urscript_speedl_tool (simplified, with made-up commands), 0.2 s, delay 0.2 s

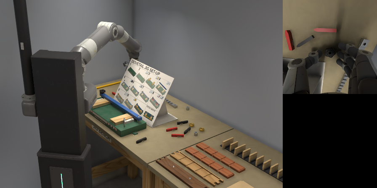R -45 1017 2420, 0 100 0, 77 0 64, 48, tips 0 -36 176, 30 34 178, 0 34 178, -30 34 178. Base. Camera 1053, 0 40 91, 100 0 0

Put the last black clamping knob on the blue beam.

speedl(in_tool([0.000, 0.000, 0.019, 0.00, 0.00, 0.00]), a=5)
rq_move(175)
set_thumb([0.000, 0.000, 0.000])
set_index([0.000, 0.000, 0.000])
set_middle([0.000, 0.000, 0.000])
set_ring([0.000, 0.000, 0.000])
set_base([0.000, 0.000, 0.00])
